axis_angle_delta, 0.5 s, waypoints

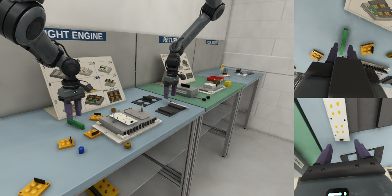R 253 -388 54, 1 1 -100, 0 100 1, 70. L 365 176 55, 0 -1 -100, 17 -99 0, 33. Base. Camera -316 488 381, 62 -72 -32, -74 -67 5

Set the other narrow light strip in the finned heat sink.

right position: -0.4 -0.1 -4.1; rotation: -0.80 0.30 0.52 0.9
left position: 0.0 0.0 0.0
base: 0.0 0.0 0.0
